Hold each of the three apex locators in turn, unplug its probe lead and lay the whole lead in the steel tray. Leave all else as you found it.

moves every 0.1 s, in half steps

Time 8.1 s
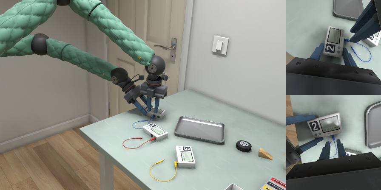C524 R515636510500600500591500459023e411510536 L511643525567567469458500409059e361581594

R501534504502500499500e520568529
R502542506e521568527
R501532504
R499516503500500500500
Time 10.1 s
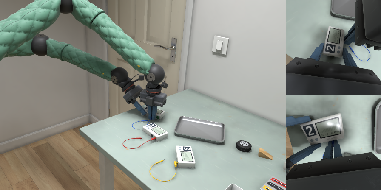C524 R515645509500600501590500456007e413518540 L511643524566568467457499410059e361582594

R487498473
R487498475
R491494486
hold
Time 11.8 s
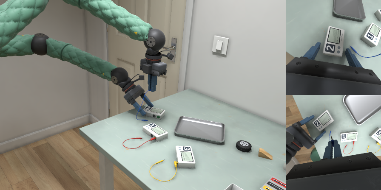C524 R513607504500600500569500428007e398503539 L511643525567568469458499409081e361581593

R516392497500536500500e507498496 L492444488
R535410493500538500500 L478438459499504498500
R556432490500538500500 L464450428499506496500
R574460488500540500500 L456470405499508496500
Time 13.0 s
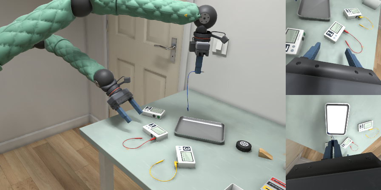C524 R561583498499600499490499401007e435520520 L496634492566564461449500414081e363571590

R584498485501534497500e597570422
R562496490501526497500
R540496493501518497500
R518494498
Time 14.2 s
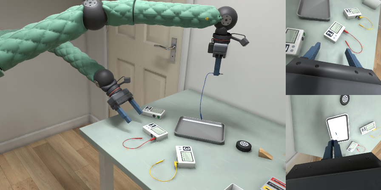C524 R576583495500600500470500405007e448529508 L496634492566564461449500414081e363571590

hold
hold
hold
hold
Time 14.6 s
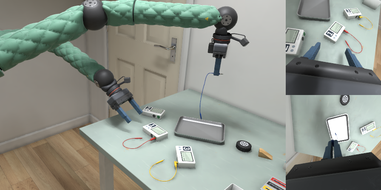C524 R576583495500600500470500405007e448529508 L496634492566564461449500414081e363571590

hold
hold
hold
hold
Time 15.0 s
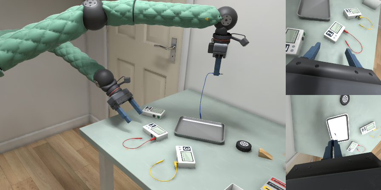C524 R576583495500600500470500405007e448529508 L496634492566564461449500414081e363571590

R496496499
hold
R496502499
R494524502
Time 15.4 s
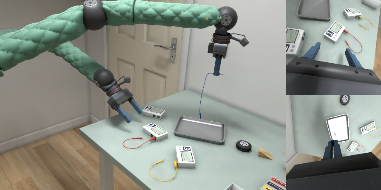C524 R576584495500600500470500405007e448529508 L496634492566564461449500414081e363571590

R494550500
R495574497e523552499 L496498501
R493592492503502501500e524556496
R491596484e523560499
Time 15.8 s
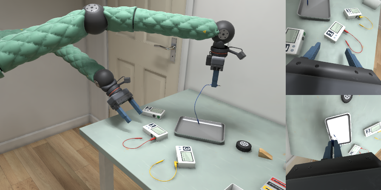C524 R576596495500600500470500405007e449534511 L496634492566564461449500414081e363571590

R490598476e523564499
R489594472e523566499
R488594470e522568497
R490598470e525570492 L497496499
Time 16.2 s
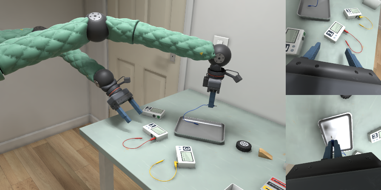C524 R574620489500600501469501405007e450542513 L496634492566564461449500414081e362571590

R496596470e530570482
R509586476e537576471
R518576479e538578462
R520558489e536574463
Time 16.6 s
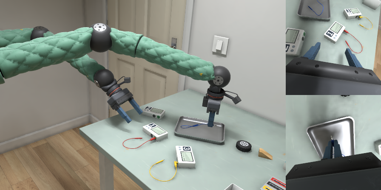C524 R575637485499600501469500405007e455553511 L496634492566564461449500414081e363571590

R515536493e532558464
R508516498
R501504497
hold
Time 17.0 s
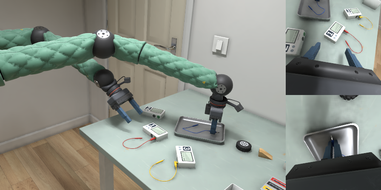C524 R579645483500600501469501405007e457557508 L496634492566564461449500414081e362571590

hold
hold
hold
hold
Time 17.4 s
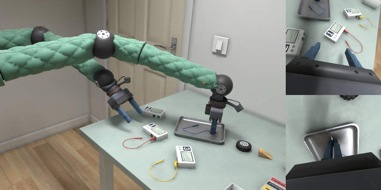C524 R579645483500600501469501405007e457557508 L496634492566564461449500414081e363571590

R496494499
hold
hold
hold
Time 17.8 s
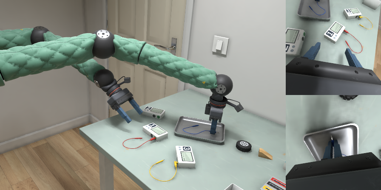C524 R579645483500600501469501405007e457557508 L496634492566564461449500414081e363571590

hold
hold
R496494501
hold
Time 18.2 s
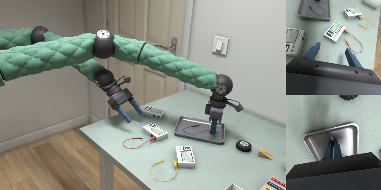C524 R579645483500600501469501405007e457557508 L496634492566564461449500414081e363571590

hold
hold
hold
hold
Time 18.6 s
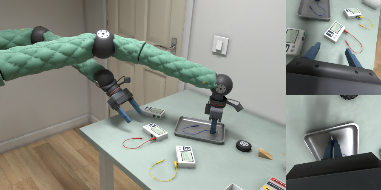C524 R579645483500600501469501405007e457557508 L496634492566564461449500414081e363571590

hold
hold
hold
hold
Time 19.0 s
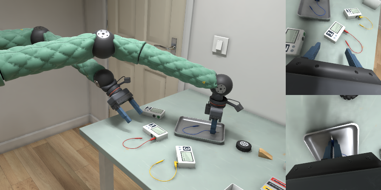C524 R579645483500600501469501405007e457557508 L496634492566564461449500414081e363571590

hold
hold
hold
hold
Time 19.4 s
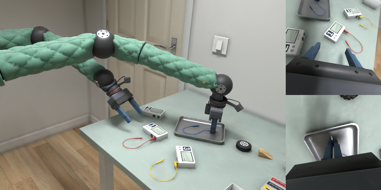C524 R579645483500600501469501405007e457557508 L496634492566564461449500414081e363571590

hold
hold
hold
hold
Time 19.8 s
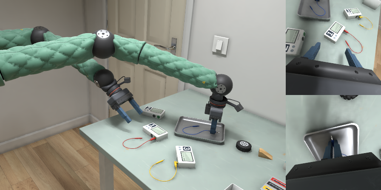C524 R579645483500600501469501405007e457557508 L496634492566564461449500414081e363571590

hold
hold
hold
hold
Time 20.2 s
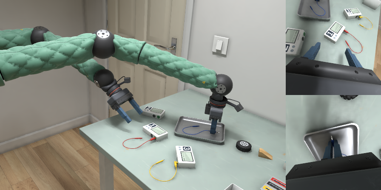C524 R579645483500600501469501405007e457557508 L496634492566564461449500414081e363571590

hold
hold
hold
hold
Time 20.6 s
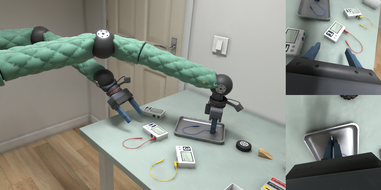C524 R579645483500600501469501405007e457557508 L496634492566564461449500414081e363571590

hold
hold
hold
hold
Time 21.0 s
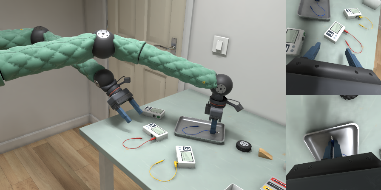C524 R579645483500600501469501405007e457557508 L496634492566564461449500414081e363571590

hold
hold
hold
hold
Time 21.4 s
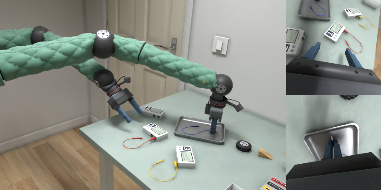C524 R579645483500600501469501405007e457557508 L496634492566564461449500414081e363571590

hold
hold
hold
hold
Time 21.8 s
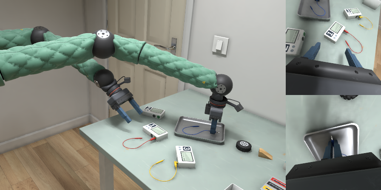C524 R579645483500600501469501405007e457557508 L496634492566564461449500414081e363571590

hold
hold
hold
hold
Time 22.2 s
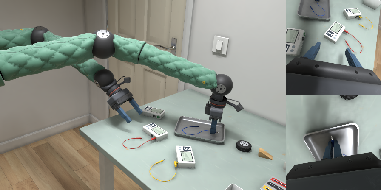C524 R579645483500600501469501405007e457557508 L496634492566564461449500414081e363571590

hold
hold
R497496499500500500511
hold
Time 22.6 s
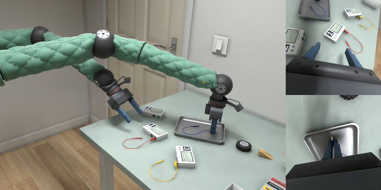C524 R579645483500600501469501405007e457557508 L496634492566564461449500414081e363571590

hold
hold
hold
hold
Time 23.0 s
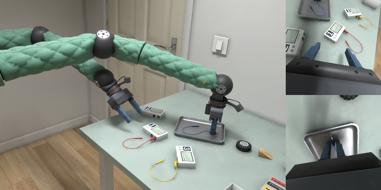C524 R579645483500600501469501405018e457557508 L496634492566564461449500414081e363571590

hold
R494468500499498498500
R487440498499496498500
R464428499500486500500e485468511
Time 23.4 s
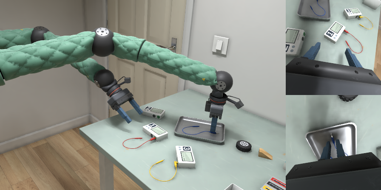C524 R578640483500600501470501405018e455554509 L496634492566564461449500414081e363571590

R440436497500476500513e473456526
R421458496500466500500e464460539
R414482495500462500526e464468539
R412496495498462501500e462474540
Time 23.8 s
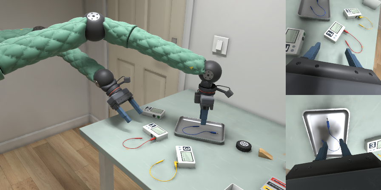C524 R564631482501600501491501400044e446540518 L496634492566564461449500414081e363571590

R411496493498462501513e461472536
R414496495498462501500e464474531
R411496493500462500514
R410496494500462500500
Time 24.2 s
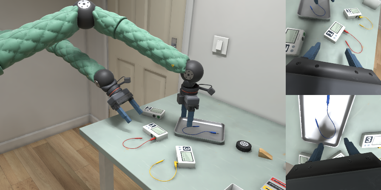C524 R546631481501600501518500402071e435530526 L496634492566564461449500414081e363571590

R410496494498462501513
R412498495498462501500e466474519
R412498495498460501513e468468512
R418498493501464502500
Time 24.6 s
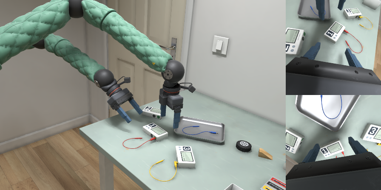C524 R531631480501600500541500409094e425519530 L496634492566564461449500414081e363571590

R425502495501468502513
R444512497498476501500
R466518499498486501500
R483514499
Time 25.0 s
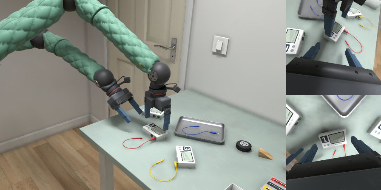C524 R517634480501600500560500420110e420515532 L496634492566564461449500414081e363571590

R493506498500498500500
hold
hold
hold
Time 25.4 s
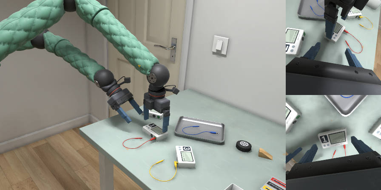C524 R516635479501600500561500420110e420515532 L496634492566564461449500414081e363571590

hold
R498496501
hold
R497500499
R499516498 L496496499
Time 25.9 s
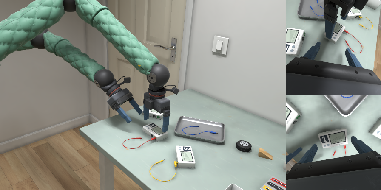C524 R516636480501600500560500420110e420515532 L496634492566564461449500414081e363571590

R500532500501500502500e530534496
R500538500e530536496
R500532500e525534498
R497518499
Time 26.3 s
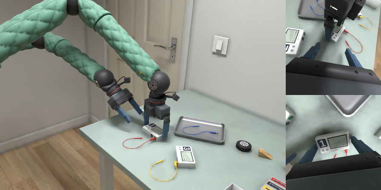C524 R517643480499600500560501420110e423519532 L496634492566564461449500414081e363571590

R496504501
hold
hold
R497496499500500500480
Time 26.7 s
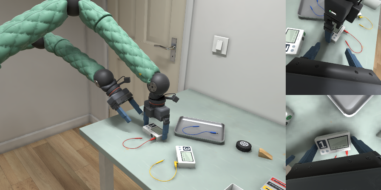C524 R517644480500600500560500420110e423519532 L496634492566564461449500414081e363571590

hold
hold
hold
hold
hold
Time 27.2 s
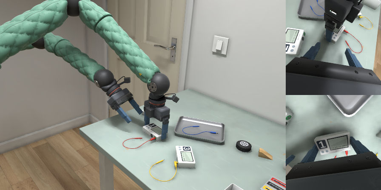C524 R517644480499600500560501420100e424519532 L496634492566564461449500414081e363571590

R498494501499492498500
R498494501499480498500
R497494499500472500500
R497494499500468500500
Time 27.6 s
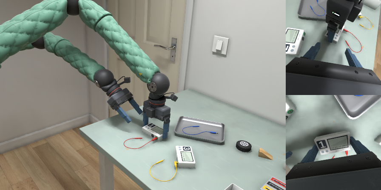C524 R517644480500600500571500430100e424518531 L496634492566564461449500414081e363571590

R497494499499468498500e515500487
R497494499499470498500
R497496499500474500500
R498498501500482500500
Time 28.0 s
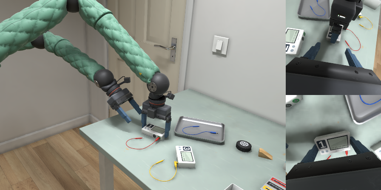C524 R517644480500600500584500446100e424515528 L496634492566564461449500414081e363571590

R498498501500490500500
hold
hold
hold
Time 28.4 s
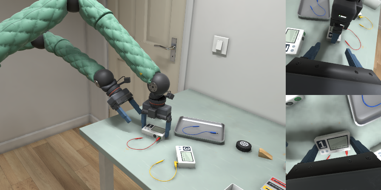C524 R517644480499600500586501448100e425515528 L496634492566564461449500414081e363571590

hold
hold
hold
hold
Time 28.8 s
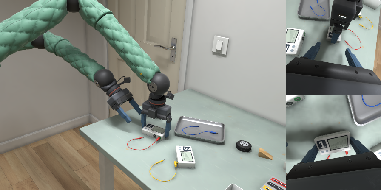C524 R517644480499600500586501448100e425515528 L496634492566564461449500414081e363571590

hold
hold
hold
R497496499501500497511
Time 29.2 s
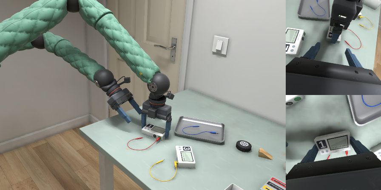C524 R517644480499600500586501448100e425515528 L496634492566564461449500414081e363571590

hold
hold
hold
R498494501
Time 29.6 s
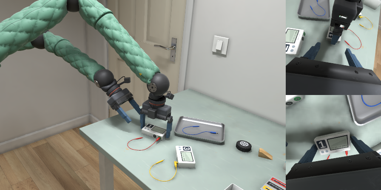C524 R517644480500600501585500448110e425515527 L496634492566564461449500414081e363571590

R498476501
R497458497
R499452484
R500462466 L497496499
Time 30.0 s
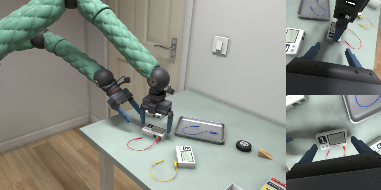C524 R517637478501600501586500448110e423512527 L496634492566564461449500414081e363571590

R504478448e527502474 L511506490
R504492442500500500460e536506469 L529514480500502500500
R504498448500500500460e534512474 L543522471
R503498457499500498460e528516482 L549526469
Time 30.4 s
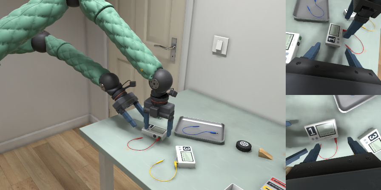C524 R518636467501600501586500448079e427509521 L503638488565565460448500415081e366575584

R500496475499500498460e520518491 L538526475
R497494490500500500460e516518499 L524520484
R496494499498500501460e515520501 L512512492
R496496499498500501460e513520502 L504506494
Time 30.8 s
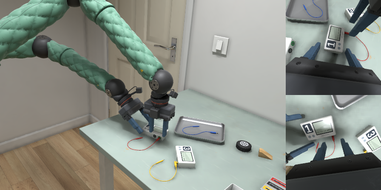C524 R518636465501600500586499448036e428509520 L509643485565564460448500415081e370580576

R497496499500500500475e513520502
hold
R497496499
L496496499500500500465
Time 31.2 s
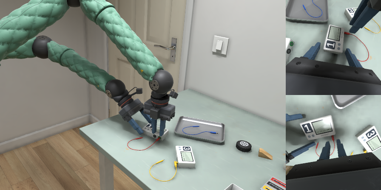C524 R518636464501600500586500448022e428509519 L509643484565564460448500414081e370580576

hold
hold
hold
hold
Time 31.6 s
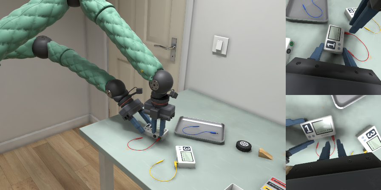C524 R518636464501600500586500448022e428509519 L509643484565564460448500415059e370580576

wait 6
L496494499
hold
hold
hold
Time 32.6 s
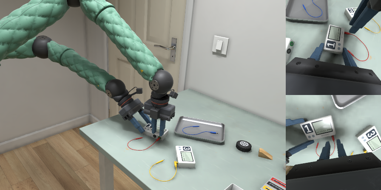C524 R518636464501600500586500448022e428509519 L509643484565565460448500415059e370580576

R501514502
R501532504
R501538504
R501530504
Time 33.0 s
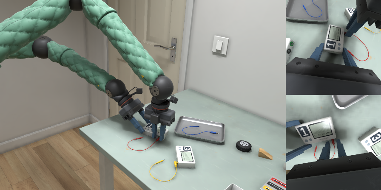C524 R519643465500600500586500448022e430512520 L509643484565565460448500415059e370580576

R499518504
R497506503
hold
hold
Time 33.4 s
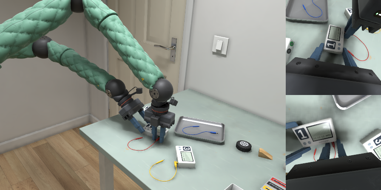C524 R519645466501600500586500448022e431514520 L509643484565565460448500415059e370580576

R497496499500500500478
hold
hold
hold
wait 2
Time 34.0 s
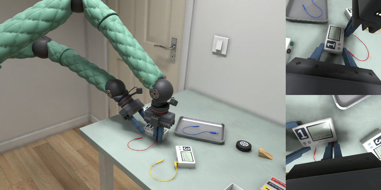C524 R519645466500600500586500448007e431514520 L509643484565565460448500415059e370580576

R494496496500502500500
R493496492500504500500
R489496487500506500500
R488496483500508500500e513514496
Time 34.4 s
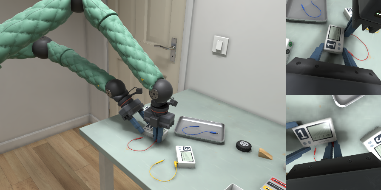C524 R518645465500600501584500446007e431514520 L509643483564565459447500415059e370581576

R485496480e513514496
R484496478498504501500e513516496
R484496476
R487496479
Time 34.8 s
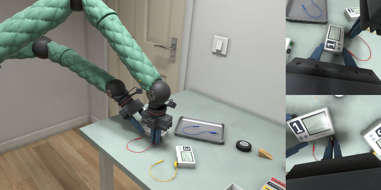C524 R516645461500600500583500444007e432513518 L509643484565564460448500415059e370580576

hold
R494496496
hold
hold
R497466499500506500500 L496496501499500498523
